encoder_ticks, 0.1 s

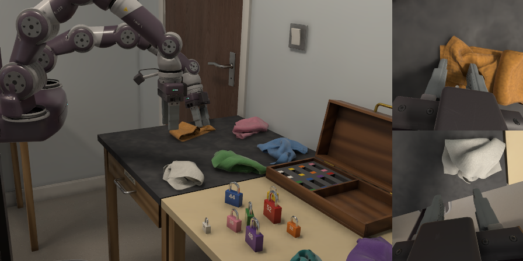R joints 12 21 18 90 0 50 -22, 471 -273 979, 1 0 -100, 17 -98 0, 50. L joints 3 65 9 51 31 48 -74, 650 137 841, 19 -37 -91, -78 -62 9, 35. Torso joints 676. Base. Camera 314 -1503 1363, 18 93 -31, 98 -18 2
2181,2289,2253,3073,2051,2620,1799,50,2085,2790,2154,2627,2400,2599,1210,35,676,0,0,2048

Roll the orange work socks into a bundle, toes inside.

2181,2289,2253,3073,2051,2621,1799,50,2085,2794,2153,2625,2404,2612,1208,26,675,0,0,2048
